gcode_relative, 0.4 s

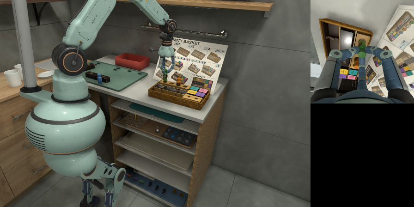R 454 -228 952, 0 0 -100, 96 -27 0, 16, tips 0 -17 146, 14 8 147, -14 8 147. Base. Camera -613 -718 1390, 77 40 -50, 47 -88 2

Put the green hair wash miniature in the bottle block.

G91 G1 X-0.3 Y0.5 Z-8.8 A-0.7 B0.1 C0.0 S1.4
